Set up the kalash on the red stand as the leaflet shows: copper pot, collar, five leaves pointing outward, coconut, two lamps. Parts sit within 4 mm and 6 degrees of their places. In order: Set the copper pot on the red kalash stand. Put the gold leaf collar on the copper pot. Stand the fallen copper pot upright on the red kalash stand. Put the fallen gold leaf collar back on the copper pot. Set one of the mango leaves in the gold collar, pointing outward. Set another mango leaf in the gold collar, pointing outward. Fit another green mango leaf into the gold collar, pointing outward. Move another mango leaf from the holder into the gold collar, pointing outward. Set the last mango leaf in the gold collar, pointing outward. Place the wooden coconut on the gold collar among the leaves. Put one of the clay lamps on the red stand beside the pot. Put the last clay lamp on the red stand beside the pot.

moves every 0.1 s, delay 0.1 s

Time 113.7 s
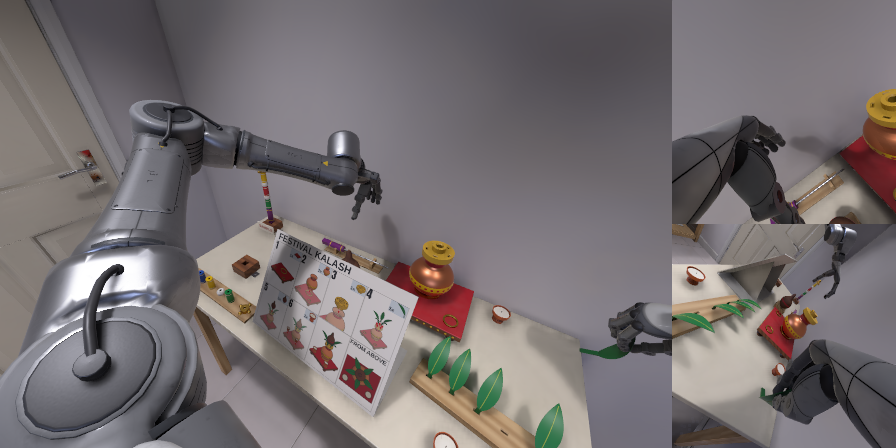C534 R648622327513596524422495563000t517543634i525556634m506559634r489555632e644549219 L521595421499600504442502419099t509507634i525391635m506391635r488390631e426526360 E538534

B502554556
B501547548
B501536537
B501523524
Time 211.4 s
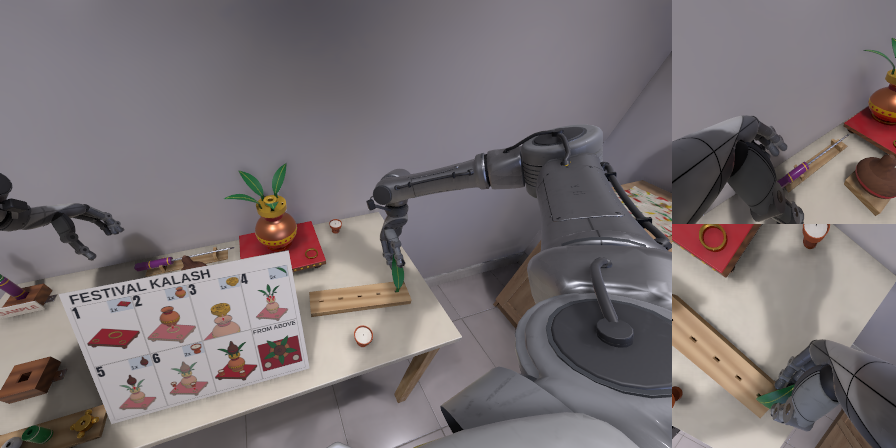C542 R543645373522554419486584552017t516533634i525568636m506567635r488568631e593549349 L350614365539592495507492401079t511497634i525402636m506401635r488401631e358548260 E474542

Rt501504500r500496500
Rt500504499i499497499
Rt500501500i500498500r500499500
Rt501503500i500495500m500496500r500498500
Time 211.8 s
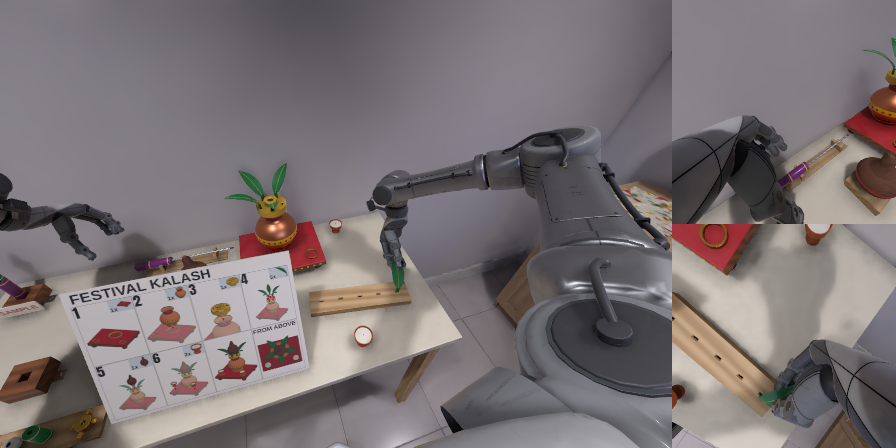C542 R543645373522554418486584552009t516538634i525563635m506563635r488564631e593550349 L350614365539592495507492401079t511497634i525402636m506401635r488401631e358548260 E474542

Rt500503500m500495500r500496500
Rt501504500i500494500m500495500
Rt500501500i500495500m500495500r500495500
Rt500503499i499498499m500500499r500494500
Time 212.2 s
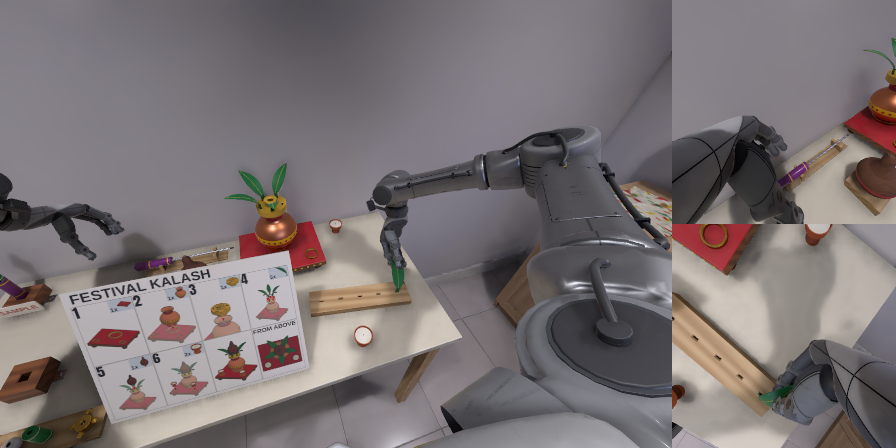C542 R543645373522554418486584552002t517540634i525558636m506558635r488560631e593550349 L350614365539592495507492401079t511497634i525402636m506401635r488401631e358548260 E474542

Rt501508497i499497498m500500499r500494500
Rt501514495i498495497m500499498
Rt501513496i499494497
Rt501512496i499493497m500497499r500499500
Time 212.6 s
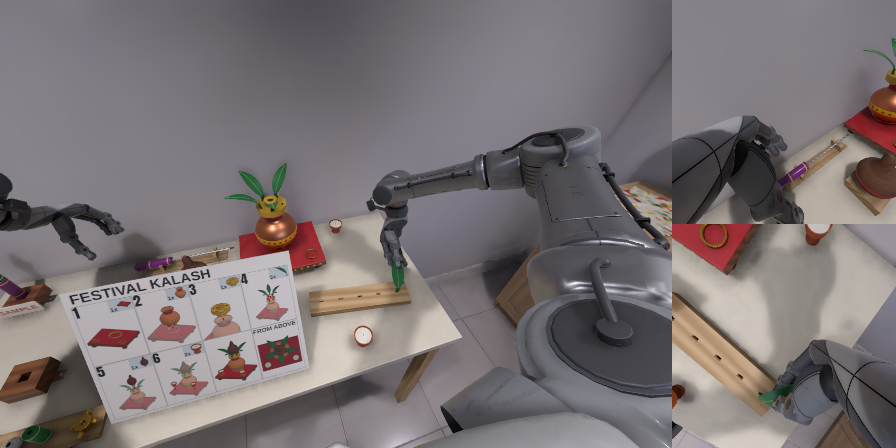C542 R543645373522554418486584552000t517542634i525557635m506558634r488554631e593550349 L350614365539592495507492401079t511497634i525402636m506401635r488401631e358548260 E474542

Rt500511496
Rt500511496
Rt500511496
Rt500511496
R498496498503500498500t500511496
R497493496505500495500t500511496
R497490496504500496500t500511496i498492497m500497498
R498487497502500497500t500511496
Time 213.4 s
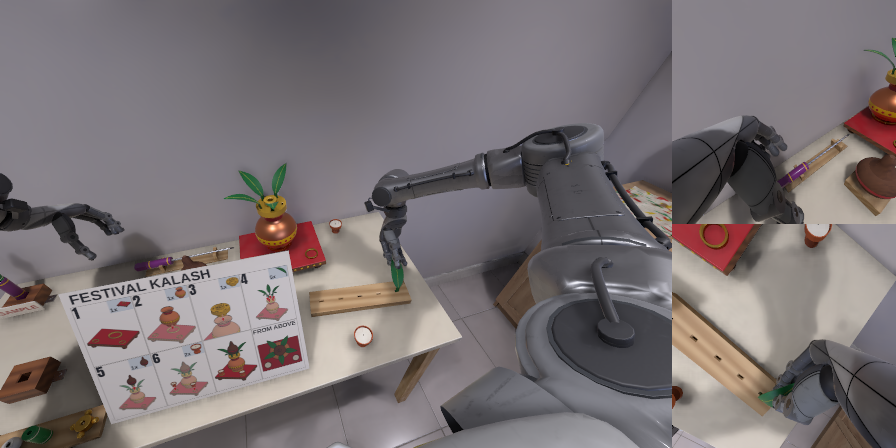C542 R542644372524556421489583555000t517543633i525557635m506557635r488553631e593549349 L350614365539592495507492401079t511497634i525402636m506401635r488401631e358548260 E474542

R499486498t500511496
R500486499t500511496e498492501 Le503502505
Rt500511496
R500496499t500511496
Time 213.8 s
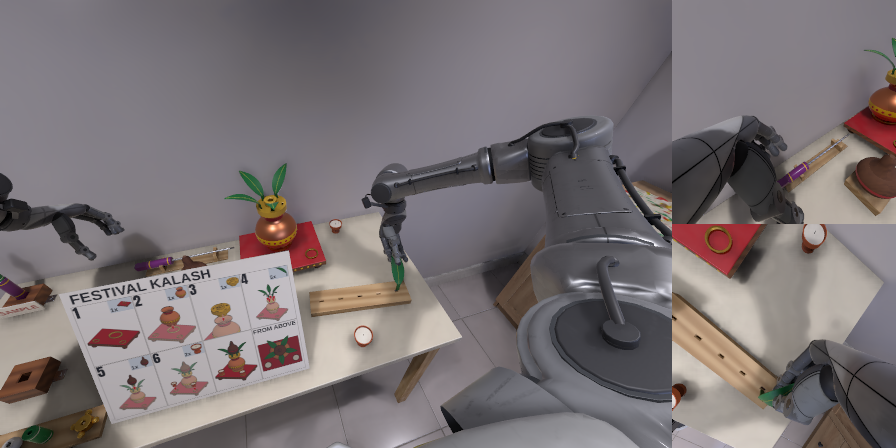C542 R542639372525557422491582557000t517543633i525557635m506558634r488553631e594545349 L350614365539592495507492401079t511497634i525402636m506401635r488401631e358548260 E474542

Rt500511496
Rt500511496
R500497499t500511496
R497487500501502500500t500511496m500496498
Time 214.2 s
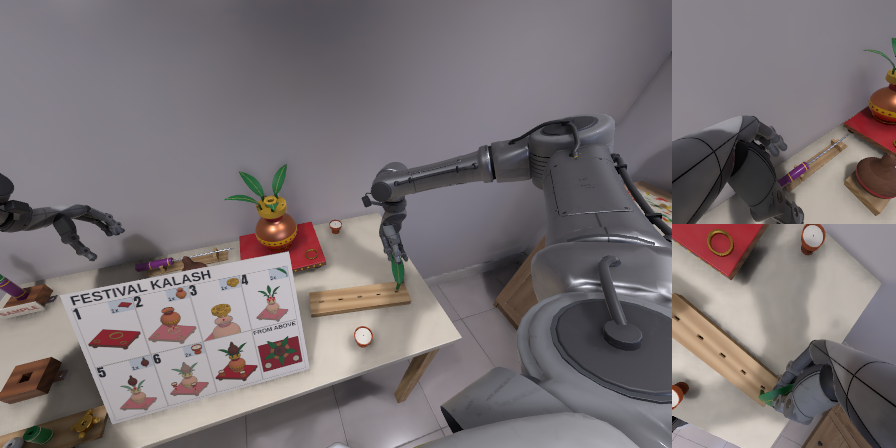C542 R541639372525557421491582556000t517543633i525557635m506558634r488553631e594545349 L350615365539592495507492401079t511497634i525402636m506401635r488401631e358549260 E474542

R492476503501507501500t500511496i499493497
R480469510500516501500t499511496
R468466517500525500500t499511496
R461465520500529500500t499511496
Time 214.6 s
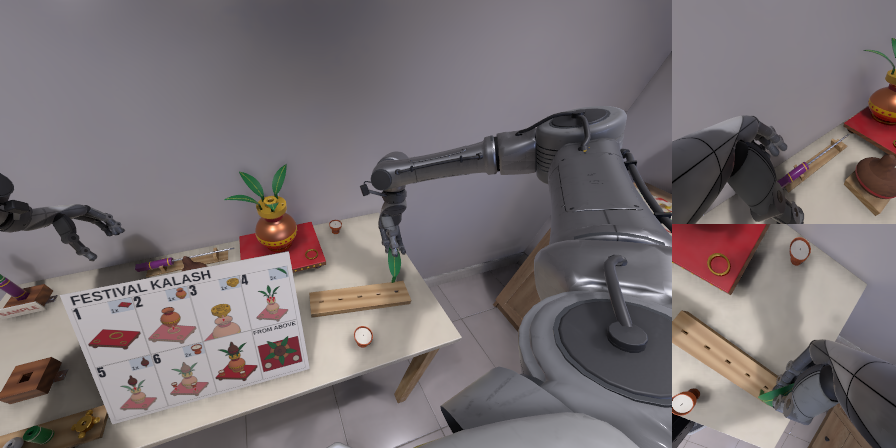C542 R537630374515558420498581558000t517543633i525557635m507558634r488553631e594541349 L350615365539592495507492401079t511497634i525402636m506401635r488401631e358549260 E474542

R459464521500531500500t499511496
R460463520500531500500t499511496e481487508
R461464519500531500500t499511496e481485507
R461463518500531501500t499511496
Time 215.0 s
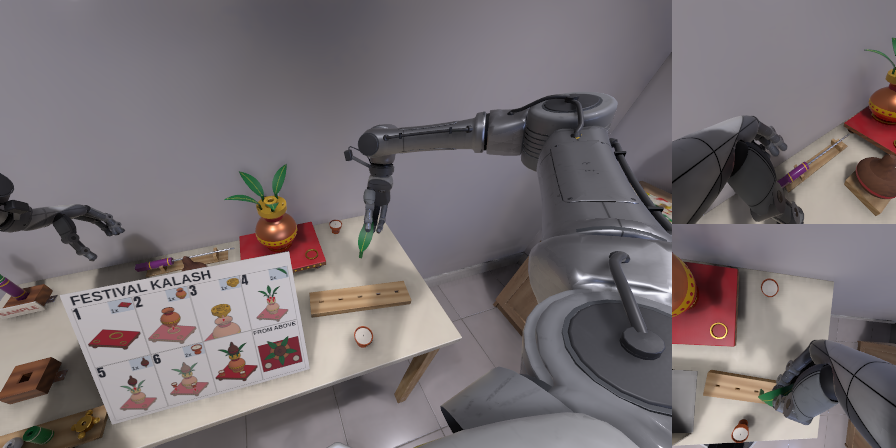C542 R518615383478558421523582553000t517543633i525557635m507558634r488553631e588536351 L350615365539592495507492401079t511497634i525402636m506401635r488401631e358549260 E474542

R460464518500531501500t499511496
R459464518500531500500t499511496
R459464517500531500500t499511496
R458465517500531500500t499511496
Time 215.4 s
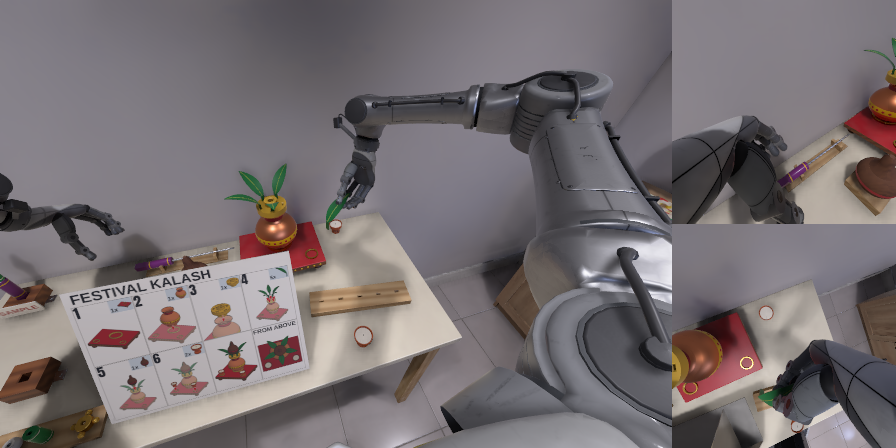C542 R499600392445557440545582537000t517543633i525557635m507558634r488553631e581530353 L350614365539592495507492401079t511497634i525402636m506401635r488401631e358548260 E474542

R457468515500531500500t499511496
R455479511500531501500t499511496e474487505
R457491507501530501500t499511497i498493498
R470506503501520500500t499511497
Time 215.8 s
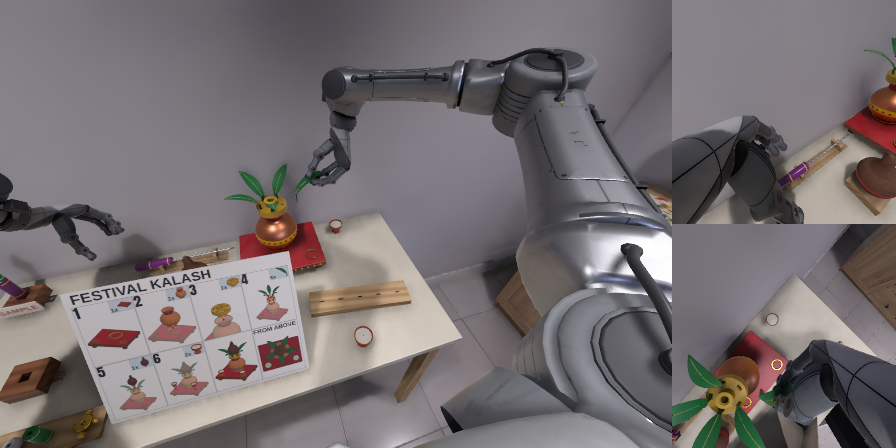C542 R479587400423557471556582512000t517543633i525557635m507558634r488553631e572523355 L350614365539592495507492401079t511497634i525402636m506401635r488401631e358548260 E474542

R486515501500510500500t499510496
R497512500t499511496
R501505499t499511496
Rt499511496
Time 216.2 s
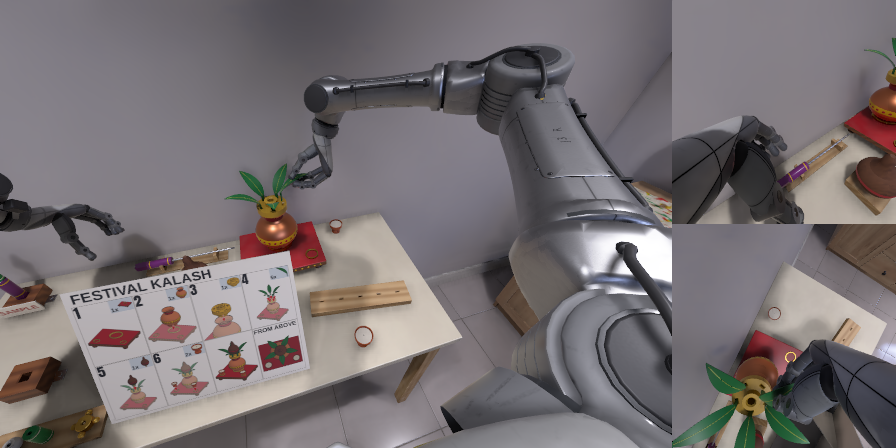C542 R470591402419557487558582501000t517542634i525557636m507557634r488553631e568524356 L351614365539592495507492401079t511497634i525402636m506401635r488401631e359548260 E474542

Rt499511496
Rt499511496
Rt499511496
R501502500500501501500t499511496
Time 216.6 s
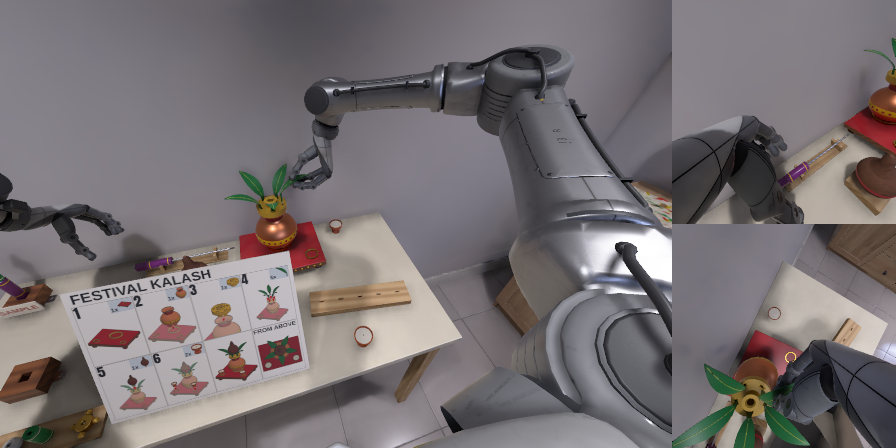C542 R470591402419557487557582501000t517542634i525557636m507557634r488553631e568524356 L350614365539592495507492401079t511497634i525402636m506401635r488401631e358548260 E474542

R502508501500502502500t499510496
R502513501499502502500t499510496
R501514500t499510496
R500511499t499511496m499495498r500499500
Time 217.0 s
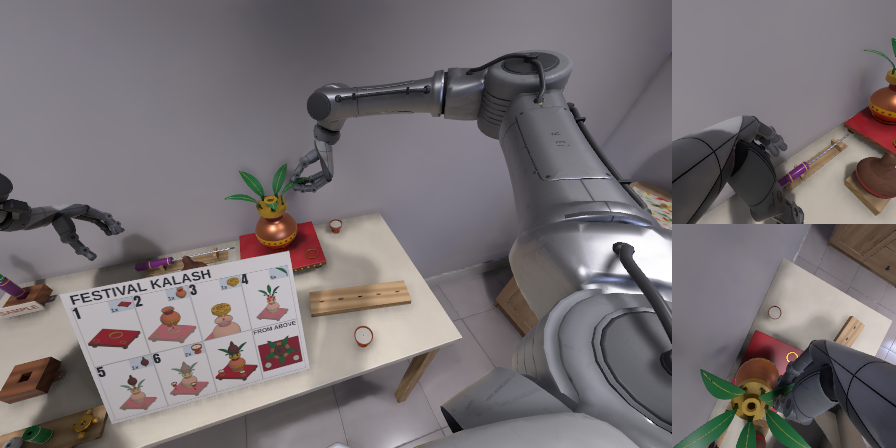C542 R470594403418555488556583500000t517542633i525557636m507557634r488553631e568526357 L351614365539592495507492401079t511497634i525402636m506401635r488401631e358548260 E474542

Rt499511496
Rt499511496
R501499498t499511496m500496498
Rt498511496
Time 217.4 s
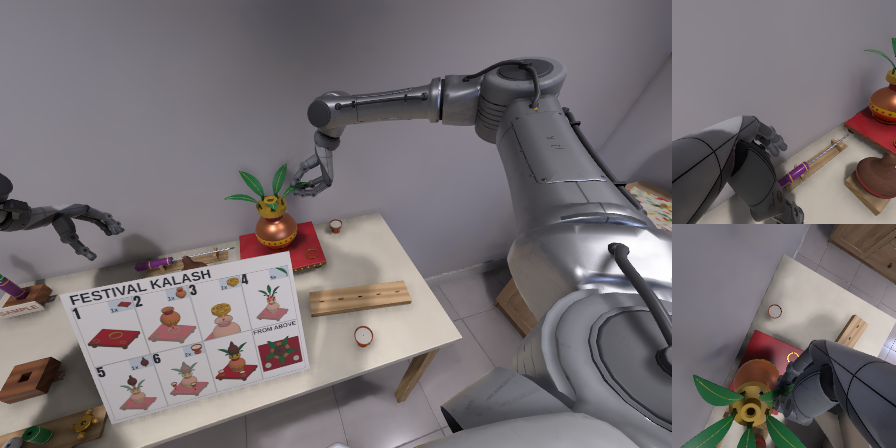C542 R470597403417555488556583499000t517542633i525557635m506557634r488552631e568527357 L351614365539592495507492401079t511497634i525402636m506401635r488401631e358548260 E474542

R501500499t499506498i500497498m500498499
R501501499501500500500t500501500i500501500m499500500
Rt500499500m500501500r500501500
hold
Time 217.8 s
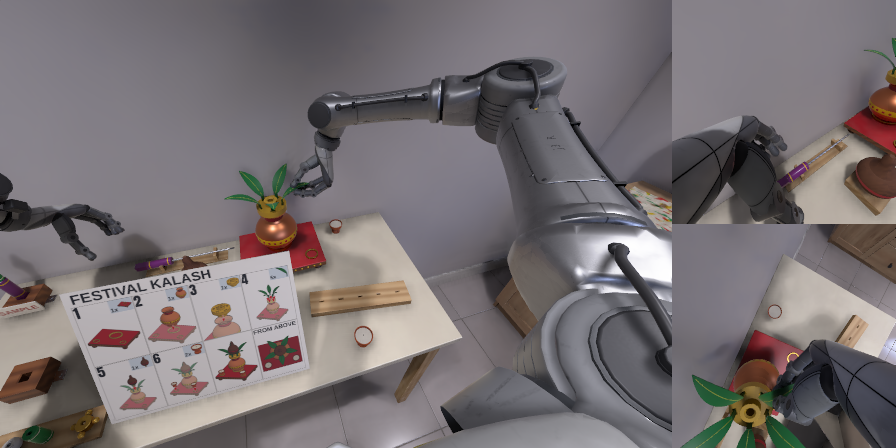C542 R470598403417555488556583500000t517542634i525558635m506557634r488552631e568528357 L351614365539592495507492401079t511497634i525402636m506401635r488401631e358548260 E474542

Rt500499500i500501500m500501500r500502500
Rt500499500m500501500r500502500
Rt499495500i500505500m500505500r500506500
Rt500498500i500503500m500503500r500503500
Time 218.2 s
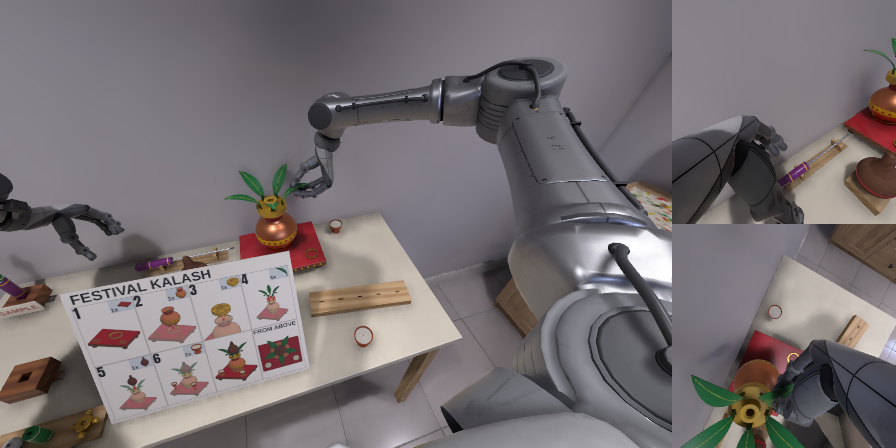C542 R470598403417555488556583500002t517540634i525559636m506559634r488554631e568528357 L351614365539592495507492401079t511497634i525402636m506401635r488401631e358548260 E474542

Rt499495500i500507500m500506500r500509500
Rt499493500i500508500m500508501r500513500
Rt498491500i500510500m501510501r500513500
Rr500510500
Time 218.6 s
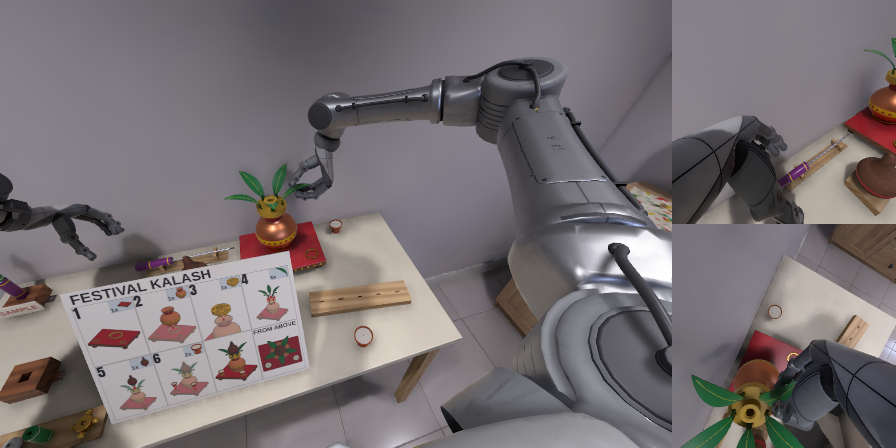C542 R470598403417555488556583500015t516534634i525566635m506565635r488564631e568528357 L351614365539592495507492401079t511497634i525402636m506401635r488401631e358548260 E474542

Rt500497500
Rr500502500
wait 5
R501499499
hold
hold
R512496499500500497500t500499501i500501500m500502500r500501500
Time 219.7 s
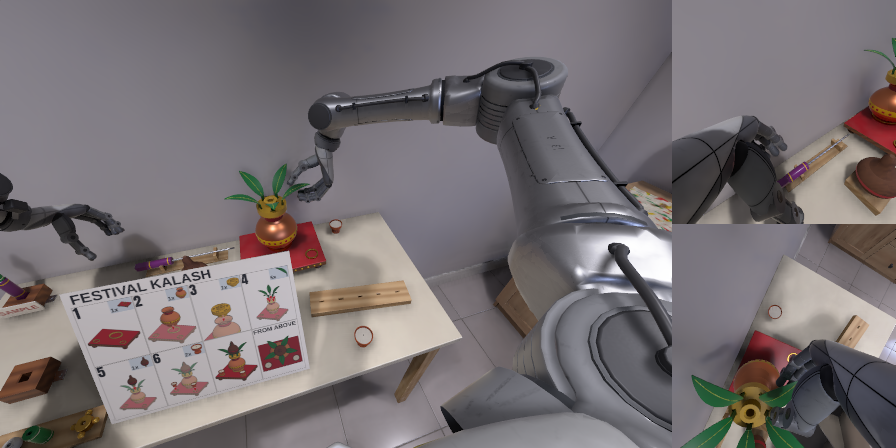C542 R470598403417555489556583500028t515528634i525573636m507572635r488573631e568528357 L351614365539592495507492401079t511497634i525402636m506401635r488401631e358548260 E474542

R523493499500500493500t499496500i500504500m500505500r500504500
R531489499500500491500i500505500m500505500r500505500
R532484498500499491500
R522469497500497493500e504482494
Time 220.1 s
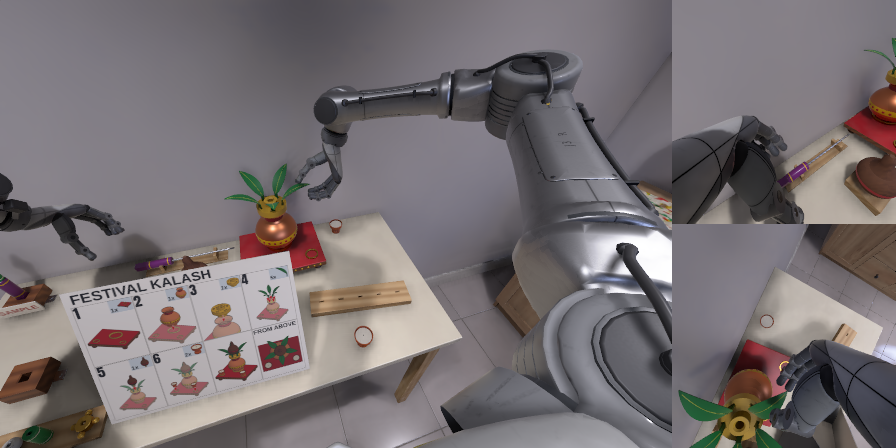C542 R479596403422562489562578500035t514525634i525576636m507577635r488577631e572525355 L351614365539592495507492401079t511497634i525402636m506401635r488401631e358548260 E474542

R509455494500494496500t500498500m500501500e497478495
R492453485501484495500t499495500i500504500m500504500r500504500
R478460476503473492500t499496500
R470466472504467491500
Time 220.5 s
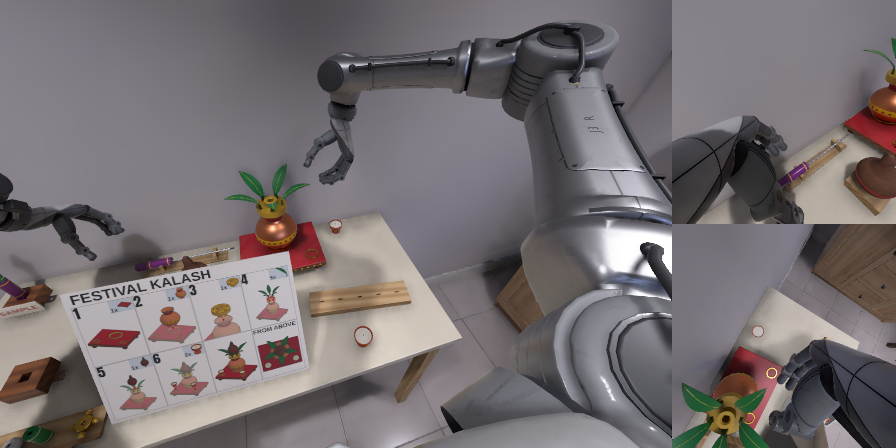C542 R484581400429568481568573508040t514523634i525579636m507579636r488579631e572516353 L350614365539592495507492401079t511497634i525402636m506401635r488401631e358548260 E474542

R469471470504466491500
R469472469505466492500
R470474469506467493500
R469478471507467494500e464488498
